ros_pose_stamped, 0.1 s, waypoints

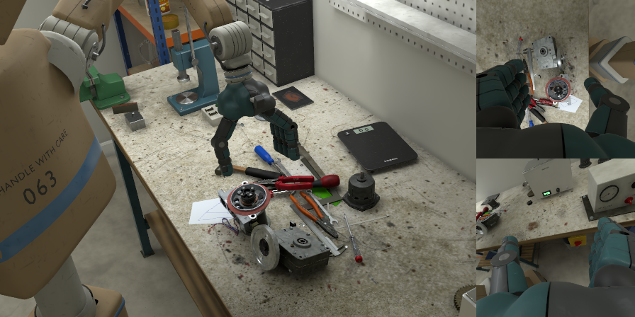R 595 -336 169, 52 72 -46, 66 -68 -32, 156, tips 0 -96 181, 43 93 184, 14 93 184, -14 93 184, -43 93 184. L 345 368 276, 21 -23 -95, -76 -65 -1, 122, tips 0 75 181, 43 -73 183, 14 -73 183, -14 -73 183, -43 -73 183. Camera 712 -650 1046, -31 75 -58, 95 31 -10
right_pose: {position: {x: 0.5950, y: -0.3358, z: 0.1691}, orientation: {x: -0.820, y: -0.244, z: -0.409, w: 0.318}}
right_gripper: {position: 0.1564}
right_thumb: {thumb_x: 0.0000, thumb_y: -0.0958, thumb_z: 0.1806}
right_index: {index_x: 0.0427, index_y: 0.0929, index_z: 0.1837}
right_middle: {middle_x: 0.0142, middle_y: 0.0929, middle_z: 0.1837}
right_ring: {ring_x: -0.0142, ring_y: 0.0929, ring_z: 0.1837}
right_little: {little_x: -0.0427, little_y: 0.0929, little_z: 0.1837}
left_pose: {position: {x: 0.3448, y: 0.3681, z: 0.2758}, orientation: {x: 0.897, y: -0.414, z: 0.144, w: 0.062}}
left_gripper: {position: 0.1220}
left_thumb: {thumb_x: 0.0000, thumb_y: 0.0752, thumb_z: 0.1806}
left_index: {index_x: 0.0427, index_y: -0.0726, index_z: 0.1832}
left_middle: {middle_x: 0.0142, middle_y: -0.0726, middle_z: 0.1832}
left_ring: {ring_x: -0.0142, ring_y: -0.0726, ring_z: 0.1832}
left_little: {little_x: -0.0427, little_y: -0.0726, little_z: 0.1832}

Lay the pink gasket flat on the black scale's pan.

right_pose: {position: {x: 0.5955, y: -0.3365, z: 0.1683}, orientation: {x: -0.819, y: -0.243, z: -0.410, w: 0.318}}
left_pose: {position: {x: 0.3358, y: 0.3688, z: 0.2446}, orientation: {x: 0.862, y: -0.469, z: 0.182, w: 0.060}}
left_gripper: {position: 0.1232}
left_thumb: {thumb_x: 0.0000, thumb_y: 0.0761, thumb_z: 0.1799}
left_index: {index_x: 0.0427, index_y: -0.0731, index_z: 0.1828}
left_middle: {middle_x: 0.0142, middle_y: -0.0731, middle_z: 0.1828}
left_ring: {ring_x: -0.0142, ring_y: -0.0731, ring_z: 0.1828}
left_little: {little_x: -0.0427, little_y: -0.0731, little_z: 0.1828}
